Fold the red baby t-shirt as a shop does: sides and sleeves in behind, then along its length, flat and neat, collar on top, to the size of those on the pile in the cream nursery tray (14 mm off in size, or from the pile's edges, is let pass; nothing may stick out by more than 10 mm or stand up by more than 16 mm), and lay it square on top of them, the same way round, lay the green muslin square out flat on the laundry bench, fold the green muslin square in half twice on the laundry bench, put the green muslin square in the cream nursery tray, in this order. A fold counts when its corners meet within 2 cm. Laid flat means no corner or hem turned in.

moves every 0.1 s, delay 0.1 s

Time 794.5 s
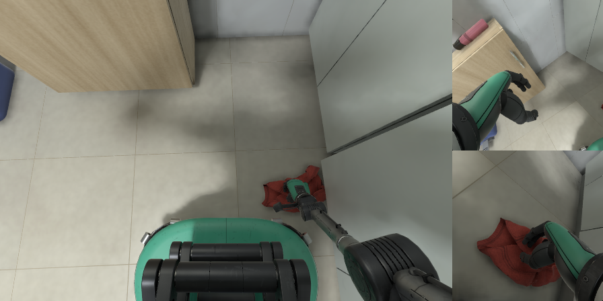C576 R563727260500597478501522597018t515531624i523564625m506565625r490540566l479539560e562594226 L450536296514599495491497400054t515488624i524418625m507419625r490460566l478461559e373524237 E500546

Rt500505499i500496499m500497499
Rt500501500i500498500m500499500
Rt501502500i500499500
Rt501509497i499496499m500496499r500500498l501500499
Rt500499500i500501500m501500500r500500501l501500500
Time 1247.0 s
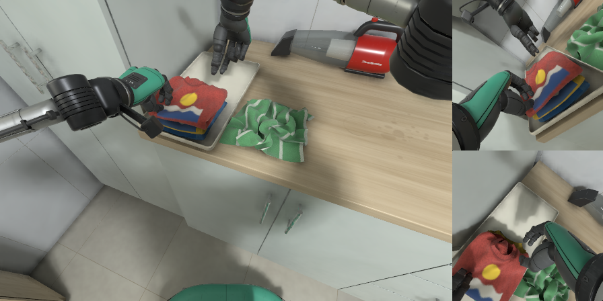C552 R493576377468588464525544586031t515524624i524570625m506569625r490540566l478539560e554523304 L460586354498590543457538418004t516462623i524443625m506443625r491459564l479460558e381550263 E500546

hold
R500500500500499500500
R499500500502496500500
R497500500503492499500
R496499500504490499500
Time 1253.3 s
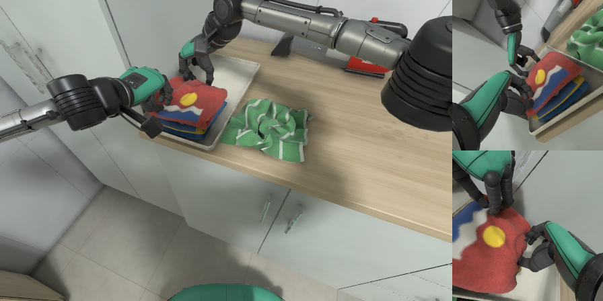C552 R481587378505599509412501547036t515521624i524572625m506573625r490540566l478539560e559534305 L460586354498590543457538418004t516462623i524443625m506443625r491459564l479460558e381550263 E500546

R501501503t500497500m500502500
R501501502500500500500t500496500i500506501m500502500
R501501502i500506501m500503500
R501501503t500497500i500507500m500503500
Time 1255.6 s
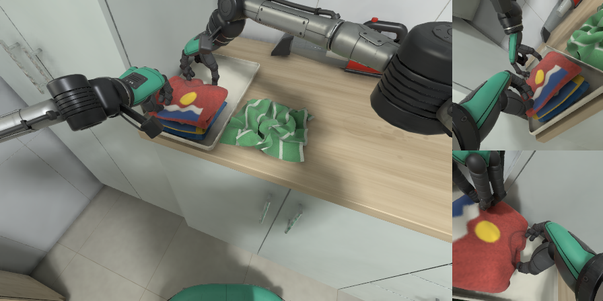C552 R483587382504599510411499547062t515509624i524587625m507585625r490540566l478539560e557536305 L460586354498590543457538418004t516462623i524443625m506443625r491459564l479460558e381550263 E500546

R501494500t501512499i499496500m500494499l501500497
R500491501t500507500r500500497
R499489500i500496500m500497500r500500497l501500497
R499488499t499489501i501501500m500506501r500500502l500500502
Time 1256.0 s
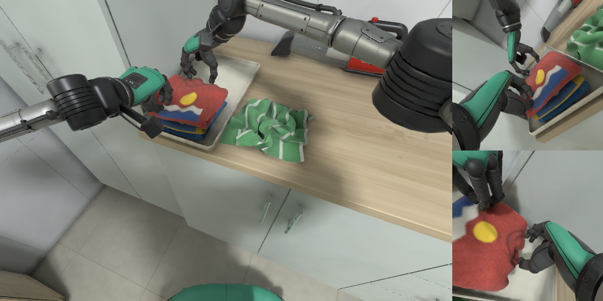C552 R483585382505599509412500547047t516519624i523583625m507579624r490540563l479539557e557535304 L460586354498590543457538418004t516462623i524443625m506443625r491459564l479460558e381550263 E500546

R500488500500501500500r500500502l500500502
R501490501498505500500t500491500r500501503l500500503e498490500
R501491501495509500500i500501500r500500502
R500492500495510501500r500500501
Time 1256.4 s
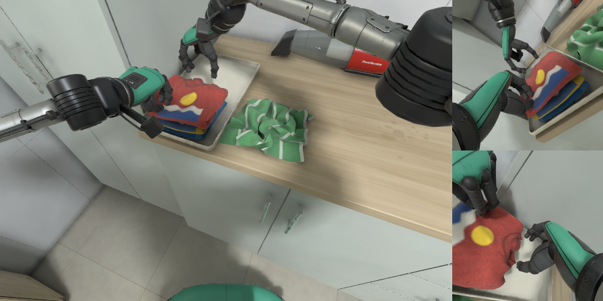C552 R483580382505600508413501549059t515510625i524584625m507585625r490540565l479539559e556532304 L460586354497590543457538418004t516462623i524443625m506443625r491459564l479460558e381550263 E500546

R501495499495510501500
R502495500495510500500
R502495500495510500500
R502496500495510500500
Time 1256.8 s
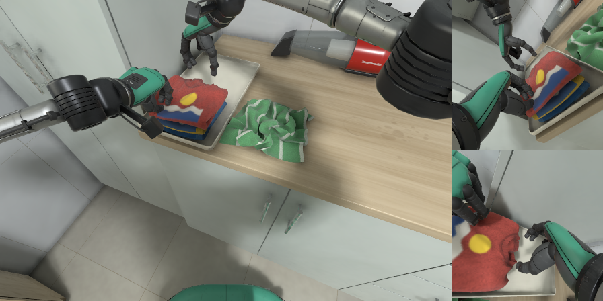C552 R483578382505600499422504562061t515509624i524584625m507585625r490540566l479539559e555529304 L460586354498590543457538418004t516462623i524443625m506443625r491459564l479460558e381550263 E500546

R502496499495510500500
R503496499495510500500
R503496499495510500500
R504496499495510501500
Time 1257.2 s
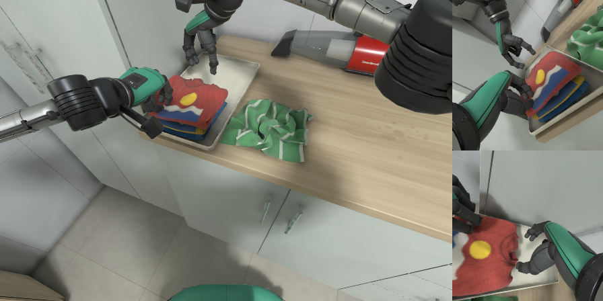C552 R484576381504599491432509573061t515509624i524584625m507585625r490540566l479539559e553527304 L460586354498590543457538418004t516462623i524443625m506443625r491459564l479460558e381550263 E500546

R504496498495509501500
R504496498495509500500
R504496498495510500500
R504497498495510500500
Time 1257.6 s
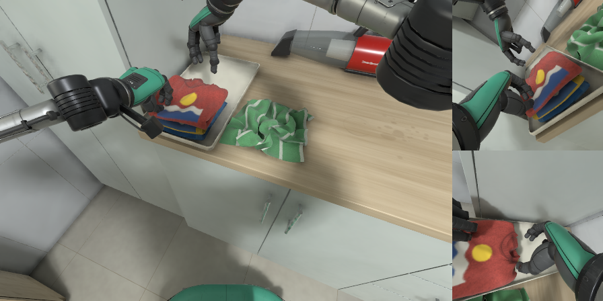C552 R486574380501598483443515581061t515509624i524584625m507585625r490540566l479539559e553526304 L460586354498590543457538418004t516462623i524443625m506443625r491459564l479460558e381550263 E500546

R505497498495509500500
R505497497495509500500
R505497497495510501500
R507497497494512501500e502493500
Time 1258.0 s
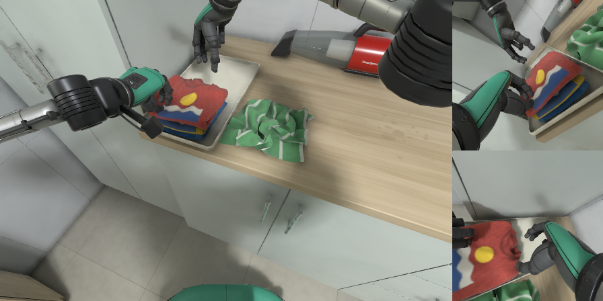C552 R488573379497597475455521587061t515509624i524584625m507585625r490540566l479539559e553525304 L460586354498590543457538418004t516462623i524443625m506443625r491459564l479460558e381550263 E500546

R509497496492514500500
R510498495492515500500
R509499495493514501500
R508499495493512501500
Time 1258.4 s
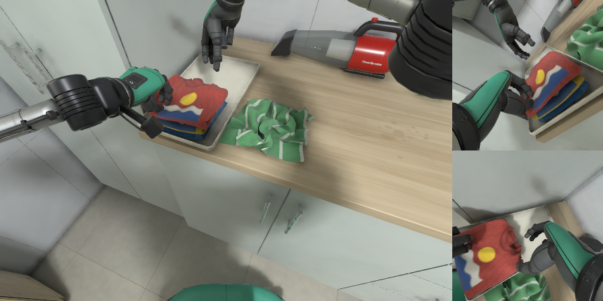C552 R491572377490594466474530592061t515509624i524584625m507585625r490540566l479539559e555522304 L460586354498590543457538418004t516462623i524443625m506443625r491459564l479460558e381550263 E500546

R507499496494510500500
R504499497497506500500
hold
R500500500
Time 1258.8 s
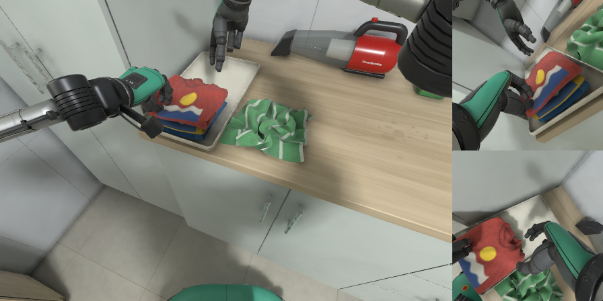C552 R494572375484591461487537592061t515509624i524584625m507585625r490540566l479539559e557522304 L460586354498590543457538418004t516462623i524443625m506443625r491459564l479460558e381550263 E500546

hold
hold
hold
R504500494501505501500t500503500i500499500m500499500
R509501488502509503500t500509500i499496500m500496500r500501498l500500499
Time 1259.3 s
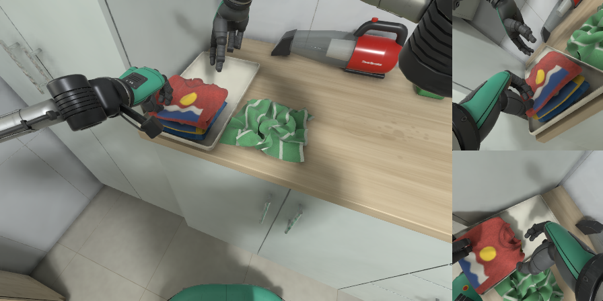C552 R494572375484591461487537592061t515509624i524584625m507585625r490540566l479539559e557522304 L460586354498590543457538418004t516462623i524443625m506443625r491459564l479460558e381550263 E500546

R512501486503511504500t500501500i500499500m500499500r500501500l500500501
R511502486504511504500t500506500i500496500m500496500r500500499l500500499
R509502486505511503500t500499500i500498500m500498500r500500501l500500501e529492492
R507502486505511503500t500505500e525489491
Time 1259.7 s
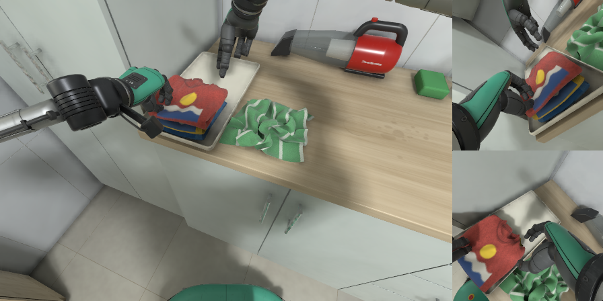C552 R497572370474591469500532595054t515513625i524582625m507583625r490541565l478539559e571520302 L460586354498590543457538418004t516462623i524443625m506443625r491459564l479460558e381550263 E500546

R507503487506511503500t500512498i500494499m500494499r500500498l501500498e521492492
R507503488506511502500t500501500i500499500m500499500r500500501l501500500
R505502488507510502500t500505499i500495499m500496499r500500499l501500499
R504503489508510501500t500495501i500499501m500499501r500500502l500500501
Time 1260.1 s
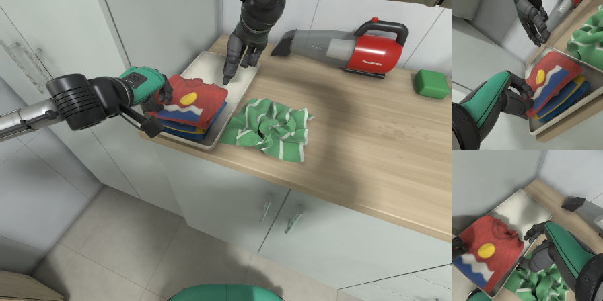C552 R500574365466593482515524596040t515522624i524577625m507578625r490540564l479539558e582516298 L460586354498590543457538418004t516462623i524443625m506443625r491459564l479460558e381550263 E500546

R503504490507511500500i500499500r500500501l500500501
R502504490507511500500t500497501m500499501
R503505490506511500500t500499500m500499500
R502506491505511500500t500501500i500499500
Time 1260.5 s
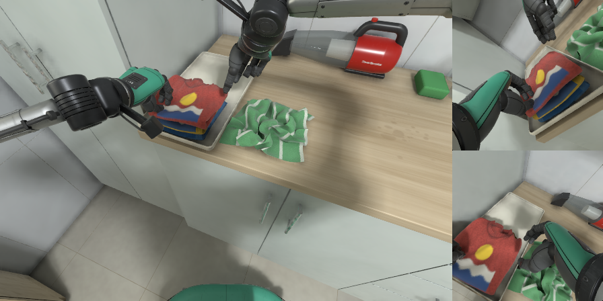C552 R502575361464593499530513594043t515518625i524576625m506577626r490540566l479539560e586515296 L460586354498590543457538418004t516462623i524443625m506443625r491459564l479460558e381550263 E500546

R502507492504511500500e496496501
R501507493504509500500
R500507495504506499500
R500507496503504499500
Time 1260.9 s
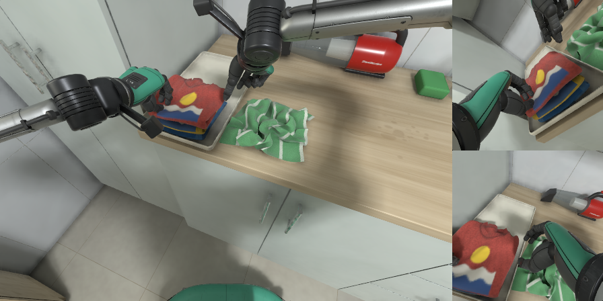C552 R503578358464593512545506589042t515518625i524575625m506576626r490540566l479539560e585513296 L460586354498590543457538418004t515462623i524443625m506443625r491459564l479460558e381550263 E500546

R500508498
R499509499
R498509500
R498508501
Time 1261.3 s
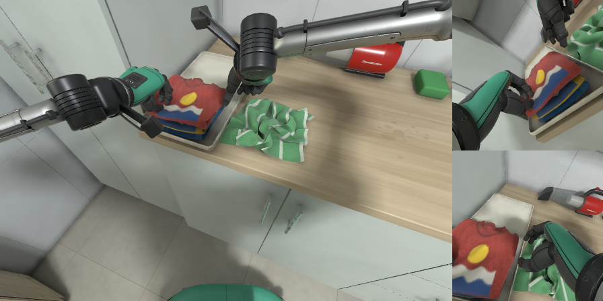C552 R503582357466593515548503588042t515518625i524575625m506576626r490540566l479539560e584515296 L460586354497590543457538418004t515462623i524443625m506443625r491459564l479460558e381550263 E500546

R498505501
R498503501
R498502501
R497502501
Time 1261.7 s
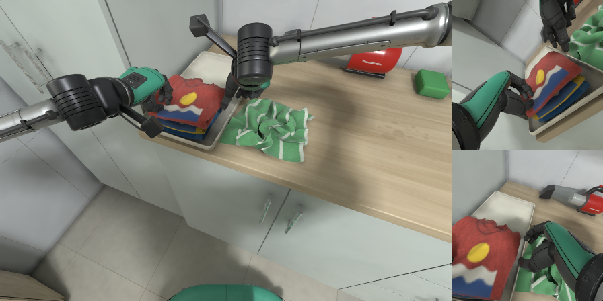C552 R502584358466593515548503588042t515518625i524575625m506576626r490540566l479539560e583516297 L460586354498590543457538418004t515462623i524443625m506443625r491459564l479460558e381550263 E500546

R496502501
R497502501
R497501501
R496501501
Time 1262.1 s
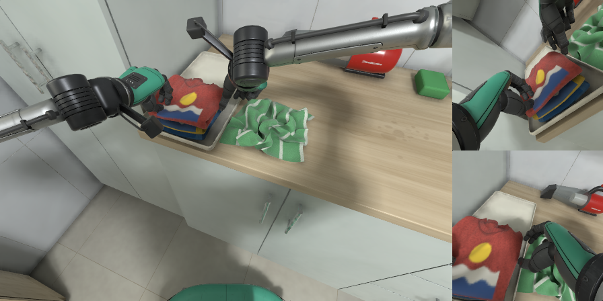C552 R501585358466593515548503588042t515518625i524575625m506576626r490540566l479539560e581517298 L460586354498590543457538418004t515462623i524443625m506443625r491459564l479460558e381550263 E500546

R496501501
R497501501
R497501502
R497500502
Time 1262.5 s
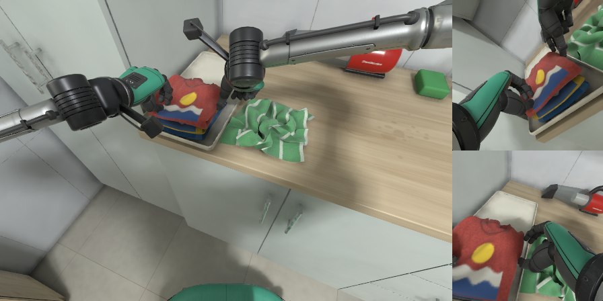C552 R499586359466593515548503588042t515518625i524575625m506576626r490540566l479539560e580517299 L460586354498590543457538418004t515462623i524443625m506443625r491459564l479460558e381550263 E500546

R496500501
R496500501
R497500501
R497500501
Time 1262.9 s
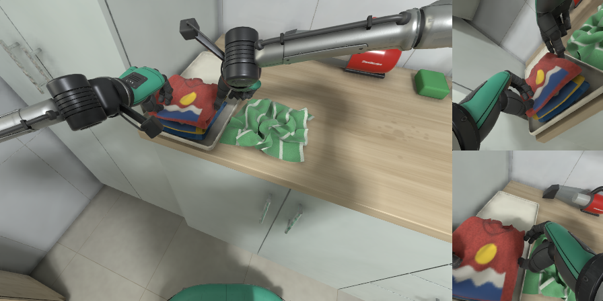C552 R498586359466593515548503588042t515518625i524575625m506576626r490540566l479539560e578518299 L460586354497590543457538418004t515462623i524443625m506443625r491459564l479460558e381550263 E500546

R497500501
R497500501e495497501
R497500501
R497500501
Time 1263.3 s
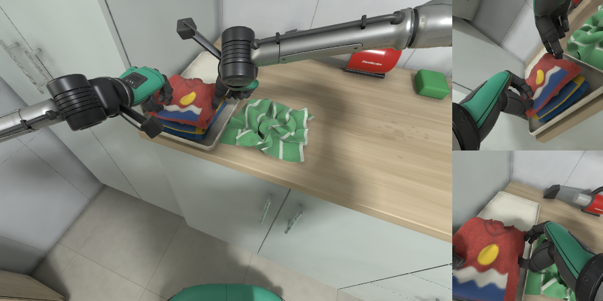C552 R496586360466593515548504588042t515519625i524575625m506576626r490540566l479539560e577518300 L460586354497590543457538418004t515462623i524443625m506443625r491459564l479460558e381550263 E500546

R497500501
hold
R499500500
R499500500
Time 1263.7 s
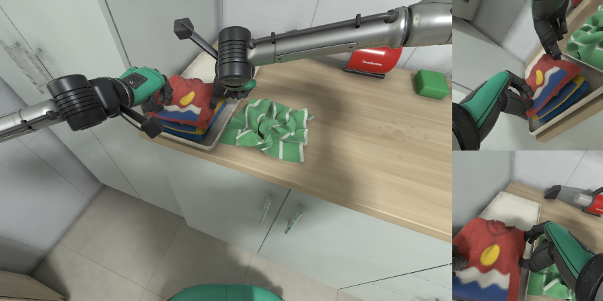C552 R495587360466593515548504588042t515519625i524575625m506576626r490540566l479539560e576518300 L460586354498590543457538418004t515462623i524443625m506443625r491459564l479460558e381550263 E500546

Lt500503501
hold
Rt500499499
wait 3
R501499500
R502499499t500500501
R503498499
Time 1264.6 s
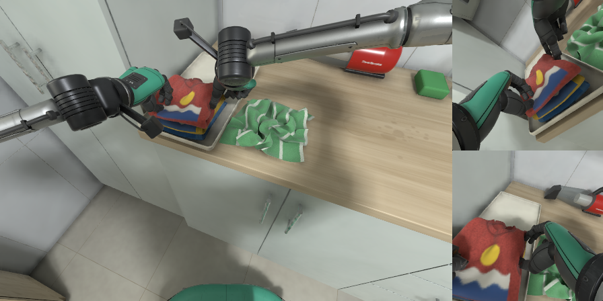C552 R495586360466593515548503588042t515518624i524575625m506576626r490540566l479539560e576518300 L460586354498590543457538418004t515462624i524443625m506443625r491459564l479460558e381550263 E500546

R504498499
R504498498
R504499498
R505499498500501500500
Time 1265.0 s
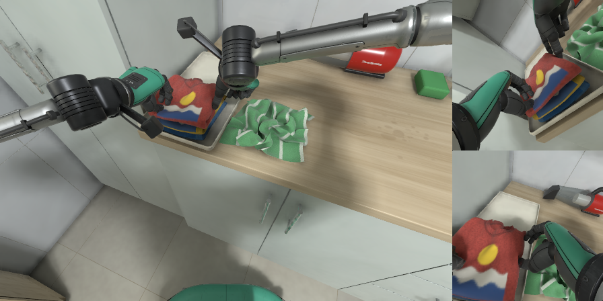C552 R497586360466593515548503588042t515518625i524575625m506576626r490540566l479539560e577517299 L460586354498590543457538418004t515462624i524443625m506443625r491459564l479460558e381550263 E500546

R506499497
R507498497500501500500
R508499497500501500500
R507499497500500500500
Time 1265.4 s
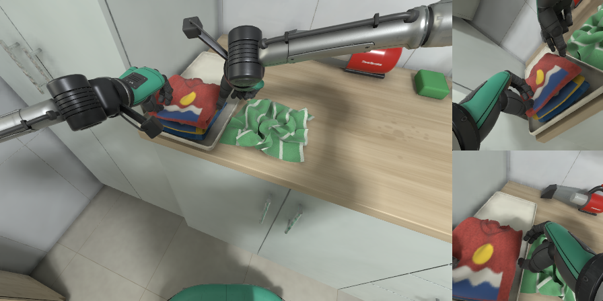C552 R500585359466593516549503587042t515518625i524575625m506576626r490540566l479539560e580517299 L460586354498590543457538418004t515462624i524443625m506443625r491459564l479460558e381550263 E500546

R505498497500499500500
R503496497501497500500
R501494497502496501500
R499491495504496502500
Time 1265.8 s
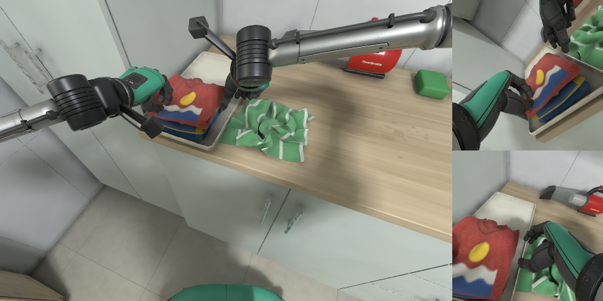C552 R502584357465592516547502588042t515518625i524575625m506576626r490540566l479539560e583517297 L460586354498590543457538418004t515462624i524443625m506443625r491459564l479460558e381550263 E500546

R499488494505496502500e507493495
R499489492506497502500
R497490492507498502500
R495492491507498502500
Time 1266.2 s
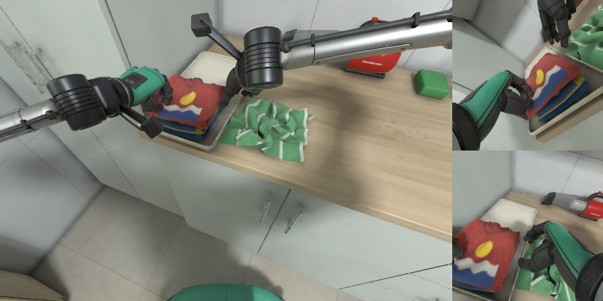C552 R501580355462590522542496591042t515518625i524575625m506576626r490540566l479539560e586514295 L460586354498590543457538418004t515462624i524443625m506443625r491459564l479460558e381550263 E500546

R494493491507498502500
R491494491508496502500
R488495491508494502500
R486495492507493502500
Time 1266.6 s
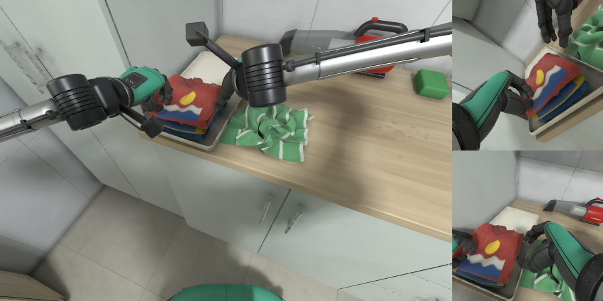C552 R497576351458586530538487592042t515518625i524575625m506576626r490540566l479539560e588515295 L460586354498590543457538418004t515462624i524443625m506443625r491459564l479460558e381550263 E500546

R486496493506493502500
R487497495505494502500e498499501
R489499496503495502500
R490501498502497501500
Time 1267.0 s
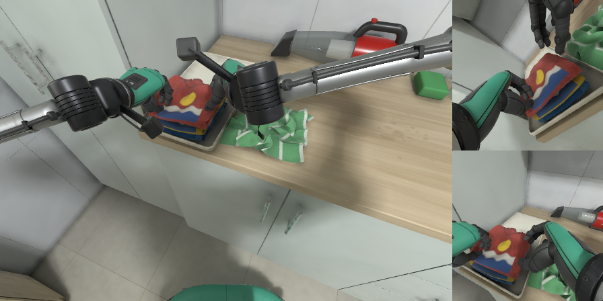C552 R491575349452582533530480593042t515518625i524575625m506576626r490540566l479539560e587516295 L460586354498590543457538418004t515462624i524443625m506443625r491459564l479460558e381550263 E500546

R490504500502498500500
R491505501503499499500
R494507501503499499500
R497507500
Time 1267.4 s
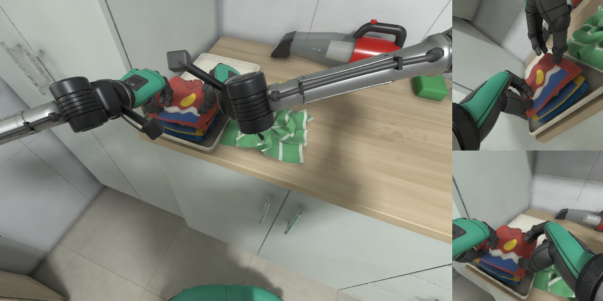C552 R488578349452581534527476593042t515518625i524575625m506576626r490540566l479539560e584518297 L460587354498590543457538418004t515462624i524443625m506443625r491459564l479460558e381550263 E500546

R499506500501500500500
R500506500
R500506500
R500506500501500500500e499500501
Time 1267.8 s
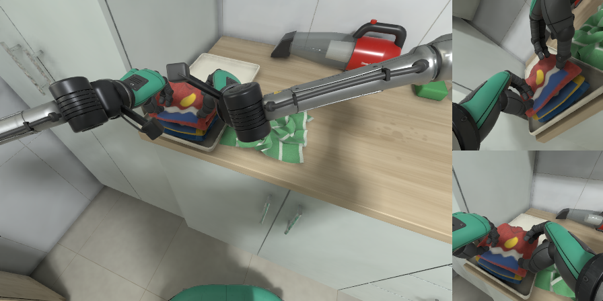C552 R487581349452580535526475593042t515518625i524575625m506576626r490540566l479539560e583520298 L460586354497590543457538418004t515462624i524443625m506443625r491459564l479460558e381550263 E500546

R500506500
R500507500500500500500
R500507500
R500507500499500500500
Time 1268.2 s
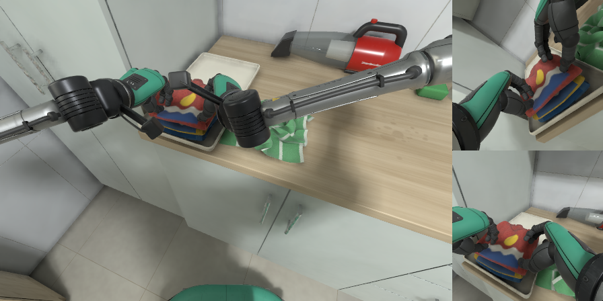C552 R487583349452580536527475593042t515518625i524575625m506576626r490540566l479539560e582521298 L460586354498590543457538418004t515462624i524443625m506443625r491459564l479460558e381550263 E500546

R500507500
R500504499499500500500
R500502499
hold
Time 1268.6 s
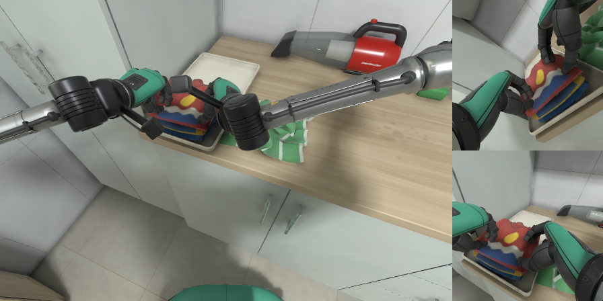C552 R487585349452581535527476593041t517520625i524575625m506576626r490540566l479539560e582522299 L460586354498590543457538418004t515462624i524443625m506443625r491459564l479460558e381550263 E500546

Rt497498500
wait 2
Rt497497500
Rt496497500
hold
Rt496497500
R500500500t496496500 Lr499500501l500500501
R500495500 L501499501499500501500t500504500i500499500m500498500
R500490500501500500500 L501498502t500505501i500498500m500497501
R501487500 L501497502t500510501i500492500m500492501r500501501l500500501
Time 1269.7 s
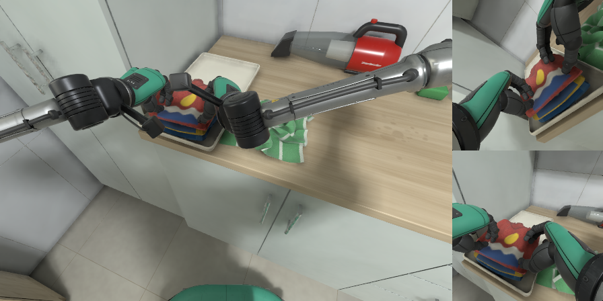C552 R487584349452581535527476593043t514517624i524575625m506576626r490540566l479539560e582522299 L460586354497591542457537418005t515463623i524442625m506443625r490459565l478460559e381550264 E500546

R501487500500500500500e501491498 L501496502501500499500t500505501i500496500m500496500
R500488501498500500500t502501500e501490498 L500494501502500499500t500510501i500493500m500493500
R500489501496500501500t502502500e503491497 L500491501502500499500t500506500i500498500m500498500
R503488502494500502500t502502500 L500486501502500499500t500509500i500496500m500496500
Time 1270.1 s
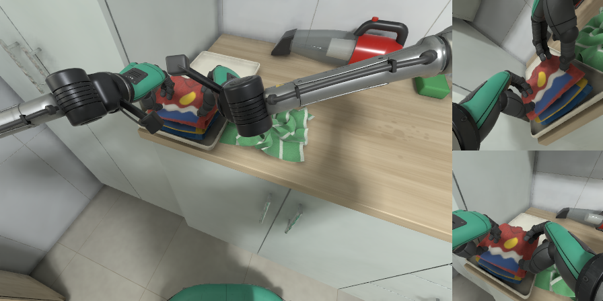C552 R487578349452581533527477594044t513516624i524575625m506576626r490540566l479539560e583518297 L460583355498590544457538418020t515470624i524436625m506436625r490460566l478461560e381550264 E500546

R507490502492499502500 L501485500t500503500i500498500
R512491504490498502500t501501500 L501485501499500500500i500497500m500497500
R516491506490498501500 L502486502497500501500t500501500i500497500m500497500
R517491507490497501500 L502488504496500503500t500501500i500498500
